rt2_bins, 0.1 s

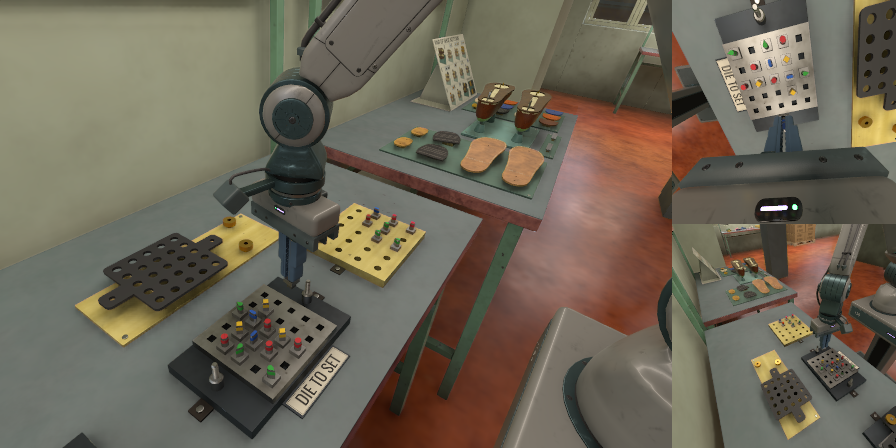R 478 66 105, 1 0 -100, 100 -4 1, 4. Base. Camera 209 360 448, 48 -69 -55, -78 -62 9

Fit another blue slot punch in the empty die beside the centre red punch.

0 127 132 120 127 128 131 255 128 128 128
